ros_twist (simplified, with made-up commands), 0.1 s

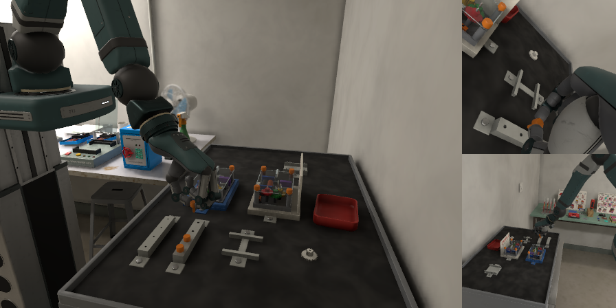R 548 -233 52, 1 -15 -99, 96 -28 5, 1, tips 18 34 106, 19 56 108, 7 45 63. Base. Camera 711 -655 315, -21 92 -33, 97 23 1

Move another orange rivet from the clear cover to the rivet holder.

twist: {linear: {x: 0.001, y: -0.026, z: -0.069}, angular: {x: 0.00, y: 0.00, z: 0.00}}
gripper: {position: 0.000}
thumb: {thumb_x: 0.000, thumb_y: 0.000, thumb_z: 0.000}
index: {index_x: 0.000, index_y: 0.000, index_z: 0.000}
middle: {middle_x: 0.000, middle_y: 0.000, middle_z: 0.000}
cmd_vel: {linear: {x: 0.000, y: 0.000}, angular: {z: 0.00}}
